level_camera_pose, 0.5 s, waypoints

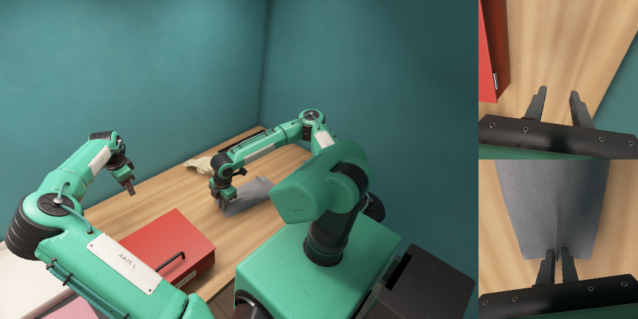R -37 826 771, 0 100 0, 69 0 -73, 11. L -363 688 714, 10 99 11, -69 -1 72, 37. Base. Camera 841, 2 61 79, 100 -3 0
R491706443500600500569500427011 L409672429510599511431499572037 B500500500

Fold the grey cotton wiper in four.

R491707443500600500569500427002
